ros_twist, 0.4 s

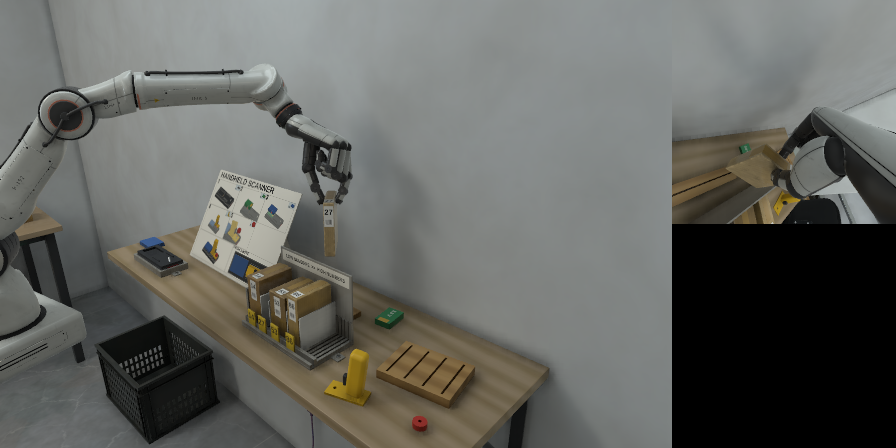R 575 -560 310, -21 -16 -96, 43 -90 6, 8, tips 22 46 177, 23 87 178, 10 64 89, -14 61 79, -31 59 72. Base. Camera -334 -1161 643, 79 51 -35, 53 -85 -3

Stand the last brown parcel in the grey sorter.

twist: {linear: {x: -0.086, y: 0.044, z: 0.061}, angular: {x: 0.00, y: 0.02, z: -0.70}}
gripper: {position: 0.000}
thumb: {thumb_x: 0.000, thumb_y: 0.000, thumb_z: 0.000}
index: {index_x: 0.000, index_y: 0.000, index_z: 0.000}
middle: {middle_x: 0.000, middle_y: 0.000, middle_z: 0.000}
ring: {ring_x: 0.000, ring_y: 0.000, ring_z: 0.000}
little: {little_x: 0.000, little_y: 0.000, little_z: 0.000}
cmd_vel: {linear: {x: 0.000, y: 0.000}, angular: {z: 0.000}}
